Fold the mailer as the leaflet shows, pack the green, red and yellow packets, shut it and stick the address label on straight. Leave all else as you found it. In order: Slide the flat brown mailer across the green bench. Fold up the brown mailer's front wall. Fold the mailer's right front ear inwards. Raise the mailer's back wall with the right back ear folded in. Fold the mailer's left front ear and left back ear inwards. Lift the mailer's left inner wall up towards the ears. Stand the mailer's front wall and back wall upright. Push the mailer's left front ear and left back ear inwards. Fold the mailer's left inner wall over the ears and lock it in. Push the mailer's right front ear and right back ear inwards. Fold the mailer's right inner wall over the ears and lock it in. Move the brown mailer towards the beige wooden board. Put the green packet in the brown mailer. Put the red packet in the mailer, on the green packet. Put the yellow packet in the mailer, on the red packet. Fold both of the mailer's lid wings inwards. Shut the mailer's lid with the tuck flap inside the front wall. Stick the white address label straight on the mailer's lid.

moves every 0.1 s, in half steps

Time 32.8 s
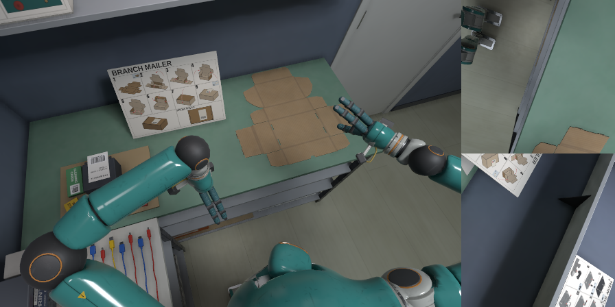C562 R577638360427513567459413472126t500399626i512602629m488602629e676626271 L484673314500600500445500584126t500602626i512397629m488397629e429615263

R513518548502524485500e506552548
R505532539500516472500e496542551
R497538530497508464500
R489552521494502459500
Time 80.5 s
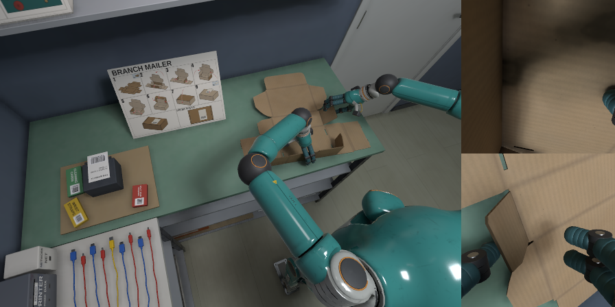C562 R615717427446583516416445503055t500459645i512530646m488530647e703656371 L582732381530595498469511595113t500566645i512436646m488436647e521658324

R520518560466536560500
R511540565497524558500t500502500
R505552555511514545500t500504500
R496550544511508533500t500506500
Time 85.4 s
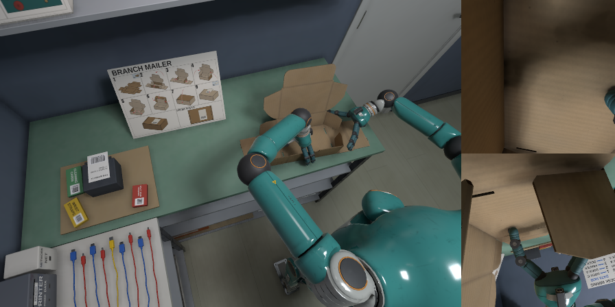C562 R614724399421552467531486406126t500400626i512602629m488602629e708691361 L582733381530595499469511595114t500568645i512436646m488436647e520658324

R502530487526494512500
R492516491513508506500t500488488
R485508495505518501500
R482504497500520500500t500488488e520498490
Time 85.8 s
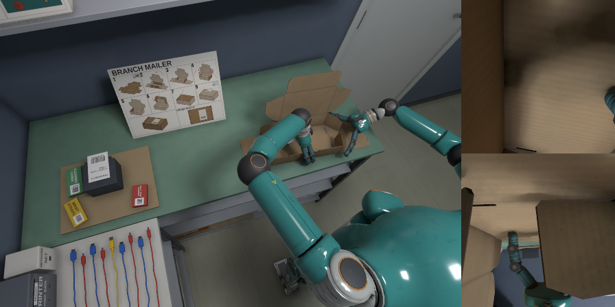C562 R613728397417551476528501404126t500399626i512601630m488602629e713695356 L582733381530595499469511595114t500568645i512436646m488436647e520658324

R486502499t500488488e511496496
R493502500499504498500
hold
hold
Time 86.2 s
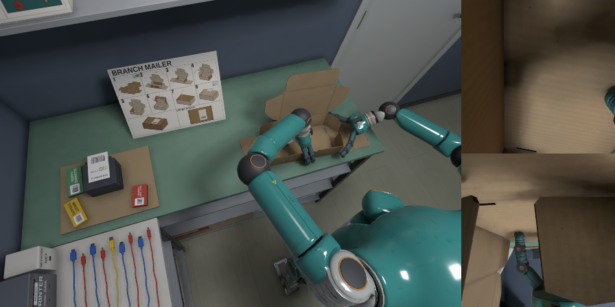C562 R612728397416552481522500402126t500398625i512601630m488602629e714694356 L582733381530595499469511595115t500568645i512436646m488436647e520658324

R500498507498500501500t500494494i500495503m500495503
R500496512t500499499i500487509m500487509
R499496510t500501500i500487508m500487508
R499498505t500501500i500489507m500488507
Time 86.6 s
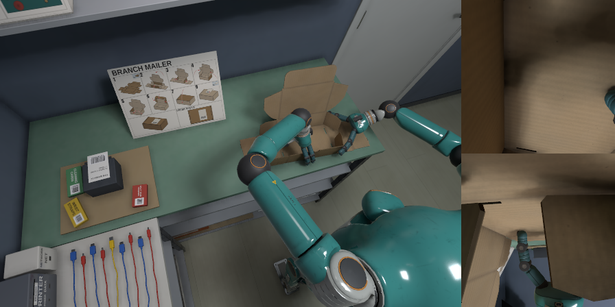C562 R612727398416551481522500402126t500398625i512591636m488592635e714694356 L582733381530595499469511595114t500568645i512436646m488436647e520658324

Ri500492505m500504497
hold
Rt500502503i500498501m500496503
Rt500509507i500491503m500486507
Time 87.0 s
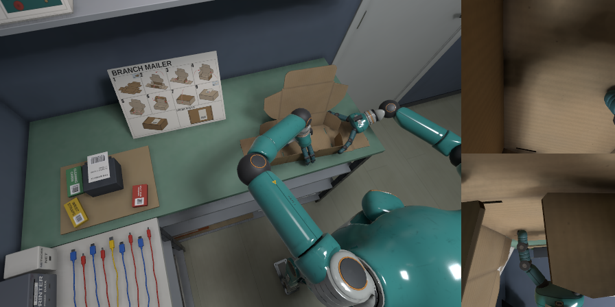C562 R612727398416551481522499402126t500398626i512586640m488594634e713694356 L582733381530595499469510595114t500567645i512436646m488436647e520658324

Rt500517512i500484507m500480510
Rt500520512i500482507m500483507 Lt500497501m500501500
Rt500518511i500482507m500489505 Lt500498500i500499500m500499499
Rt500515508i500482507m500491505 Lt500497501
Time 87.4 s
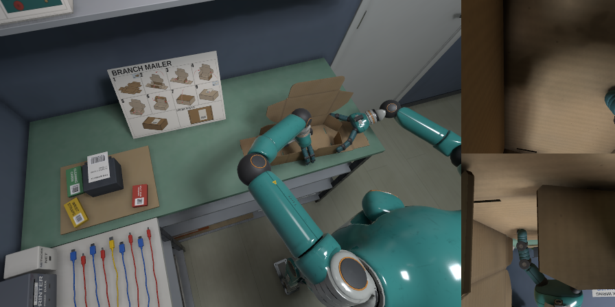C562 R613726398416551481522500402126t500411634i512578643m488579641e714694356 L582733381530595500469510595114t500568645i512437646m488437647e520658324

Rt500518509i500475508m500485507 Lm500499500
Rt500515509i500480508m500486507 Lt500496502
Rt500519510i500473509m500483507 Lt500495502
Rt500517509i500477508m500486506 Lt500494502
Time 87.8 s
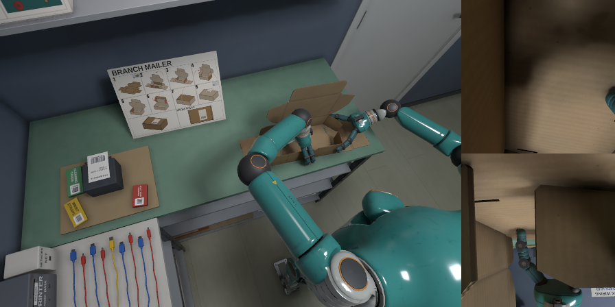C562 R613726398416551481522500403126t500412636i512577645m488577644e714693356 L582733381530595500469510595115t500568645i512436646m488436647e520658324

Rt500520509i500471508m500484506
Rt500517508i500476507m500486505 Lt500493502
Rt500519509i500471508m500484506 L501520495t500492502
Rt500519509i500470508
L500516493490504499500t500491502
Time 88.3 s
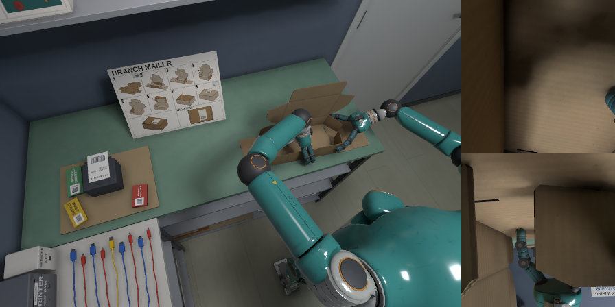C562 R613726398416551481522500403126t500412637i512576645m488577644e714693356 L582733381530596500469510595115t500568645i512436646m488436647e520658324

L497500488492512498500
Rt500515507i500476507m500488505 L492476484493518500500t500490503
Rt500509505i500482506m500495503 L481442481495514499500
Rt500506503i500485505m500499501 L470416478498506497500t500502500e467452473
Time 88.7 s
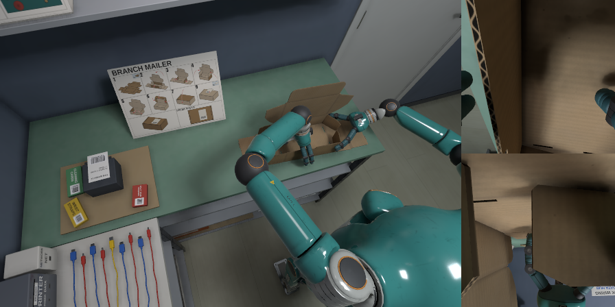C562 R612725399416551481523500403126t500411636i512574646m488575645e714693357 L580727378529595496477511597106t500559647i512436646m488436647e518655323

Rt500504502i500489504m500500501 L456414477503502489500t500506499e447456455
Rt500504502i500491503m500499500 L442424481506500480500t500506498e435474439
Rt500504503i500493503m500500499 L420456483509498476500e429500428
Ri500491503m500499500 L404478488511498475500e432514422
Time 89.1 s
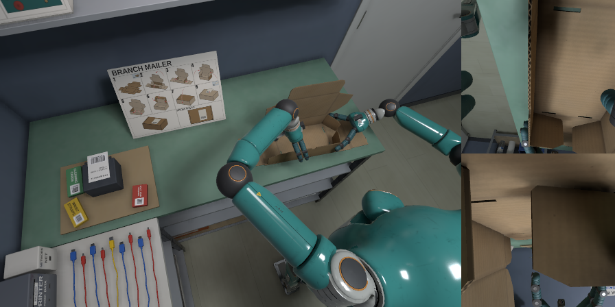C562 R612726399416551480523500403126t500408635i512575646m488578644e713693357 L568710374541591501479508597112t500565646i512436646m488436647e505649310

Rt500509506i500486505m500496502 L398502489509500476500e442526427
R500506500t500512507i500484505m500494503 L396512495511500475500e454530435
Rt500510505i500487504m500496502 L394522499511498475500e464534445
Rt500507504i500489504m500499501 L400524504512498477500
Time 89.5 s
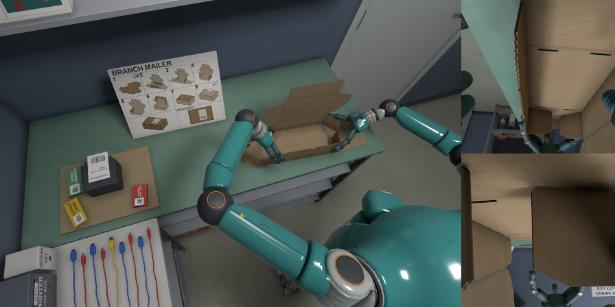C562 R612726399416551481522500403126t500409635i512575646m488577645e713693356 L546711373557582509479504598112t500565645i512436646m488436647e494655296

Rt500505503i500491503 L421526513510498482500
Rt500506503 L444528520508498486500
Rt500505503i500491503m500498501 L459528525506500487500e511552510
Rt500505503i500493503 L467524520504500491500e513564511
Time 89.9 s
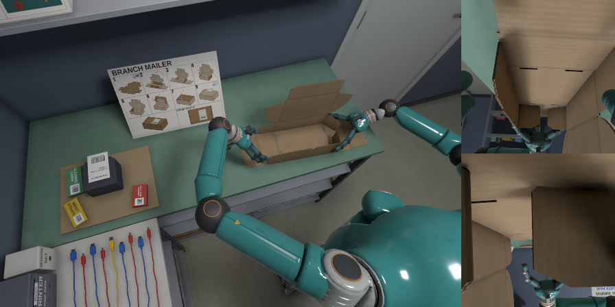C562 R612726399416551480522500403126t500408635i512575646m488579644e713693356 L532716377566574514478500598112t500565645i512436646m488436647e494664294

Rt500507504i500489504m500497501 L482516509501500495500
Rt500511506i500485505m500494502 L494506501
hold
Rt500513507i500482505m500493502
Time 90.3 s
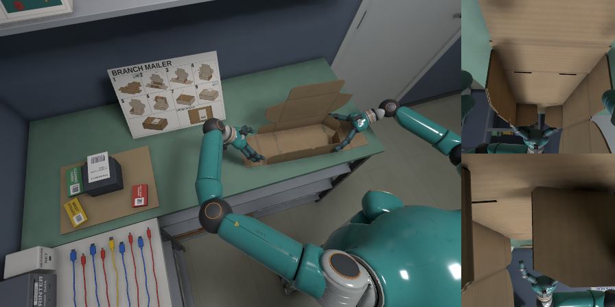C562 R612726399416551480523500403126t500409635i512575646m488577645e713693356 L530718378568572515479500598112t500565645i512436646m488436647e495669295

Rt500515508i500480506m500493503
Rt500517509i500478506m500492504
Rt500512507i500484505m500496502 L499504503
Rt500511506i500483505m500497501
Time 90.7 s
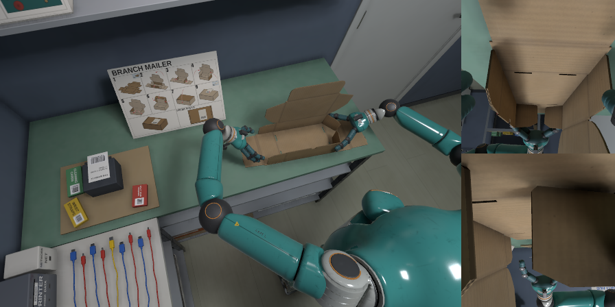C562 R612726399416551481522500403126t500410636i512574646m488576645e713693356 L530718378568572515478500598112t500565645i512436646m488436647e495669295

Rt500508505i500486505m500498501
Rt500506504i500489504m500499500
Rt500506503i500490503m500499500
Rt500505503i500492503m500499500
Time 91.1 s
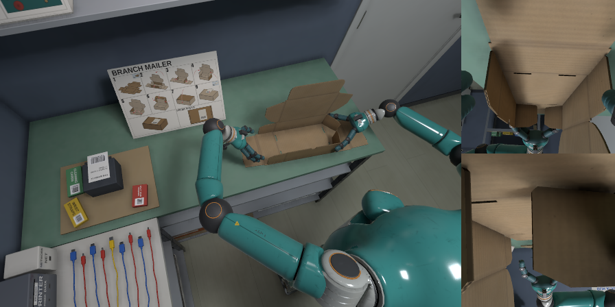C562 R612726399416551481522500403126t500408635i512575646m488577644e713694356 L530718378568572515478500598112t500565645i512436646m488436647e495669295

Ri500494502m500500501 L502502499t500502500i500497500m500497500
Rt500507504i500489504m500498501 L512510504t500510500i500489499m500489499
Rt500511506i500485505m500494503 L524522513t500515496i500481494m500482494
L535532519t500523489i500476488m500477488
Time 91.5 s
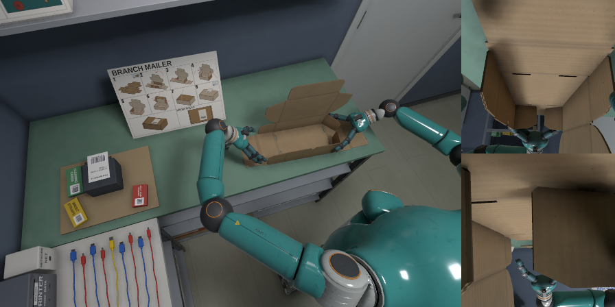C562 R612726399416551481522500403126t500408635i512575646m488578644e713694356 L532720379568572515478500598126t500575645i512426645m488425645e496670296

Rt500511506i500484505 L540536520t500527482i500473484m500473484
Rt500512506i500483505 L544536518t500522484i500479487m500479487
L542536519500498500500t500512490
Rt500511506 L526524512
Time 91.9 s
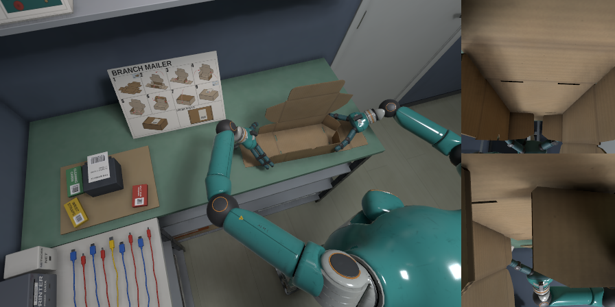C562 R612726399416551481522500403126t500409635i512575646m488577645e713693356 L541728383568572515478500598126t500601627i512399629m488399630e500675301

Rt500513507i500481505m500494502 L509510504
Rt500514508i500480506m500493503 Lt500500499
Ri500480506
Rt500513507m500495502
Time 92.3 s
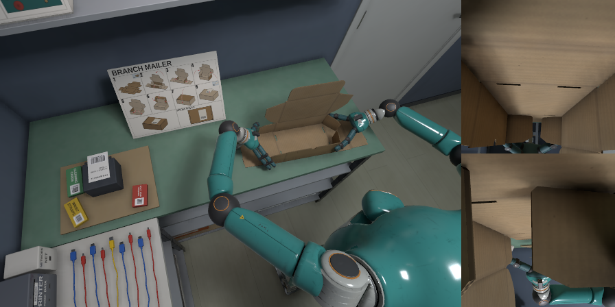C562 R612726399416551481522500403126t500409636i512574646m488576645e713693356 L542729384568572515478500597126t500602626i512398629m488398629e500676301

Rt500510505i500484505m500498501
Rt500506504i500490504m500499500 L499500503t500493507i500509505m500509505
Rt500505503i500492503m500501500 L499496503499500503500t500488510i500513508m500513508
Rt500505503 L500492500t500488510i500513508m500512507
Rt500505503i500492503 L500490500t500487510i500512508m500511507
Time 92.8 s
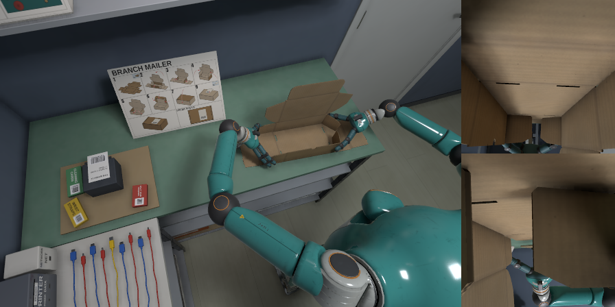C562 R612726399416551481522500403126t500408635i512575646m488579644e713694356 L542728384567573515478500597126t500592634i512409636m488409636e500675301

Ri500493503m500498501 L498492501499500503500t500489508i500512508m500512508
Rt500504503i500494502 L498492501t500501499i500512508m500512508
L500492500i500512506m500512507
L500492500499500503500i500512504m500499500
